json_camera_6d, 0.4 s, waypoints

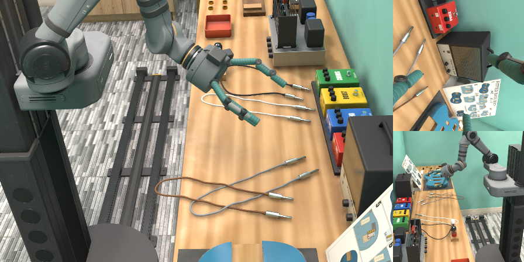R 162 -46 1193, 81 59 -8, 59 -81 -3, 128. Base. Camera 884, -6 -80 -59
{"arm": {"position": [0.162, -0.046, 1.193], "rotation": [0.083, 0.022, 0.996, 0.586, -0.810, -0.031], "gripper": 0.128}, "base": [0.000, 0.000, 0.000]}

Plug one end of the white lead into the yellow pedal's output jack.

{"arm": {"position": [0.164, -0.050, 1.205], "rotation": [0.103, -0.023, 0.994, 0.589, -0.804, -0.080], "gripper": 0.088}, "base": [0.000, 0.000, 0.000]}
